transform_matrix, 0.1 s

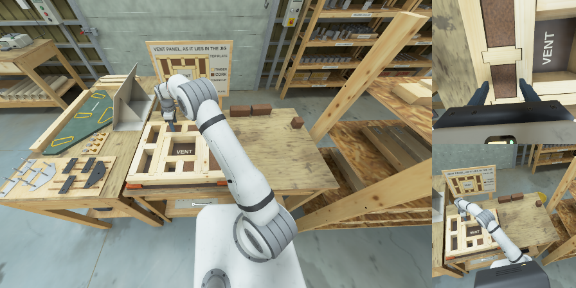R 628 376 107, 0 1 -100, -100 0 0, 67. Base. Head -2 52. Camera -1 148 718, 62 -2 -79, -4 -100 0
matrix: 0.003 -1.000 0.000 0.628 -1.000 -0.003 0.010 0.376 -0.010 0.000 -1.000 0.107; gripper: 0.067
base: 0.000 0.000 0.000
head: -0.037 0.907

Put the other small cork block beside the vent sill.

matrix: 0.003 -1.000 0.000 0.633 -1.000 -0.003 0.010 0.330 -0.010 0.000 -1.000 0.120
head: -0.036 0.905
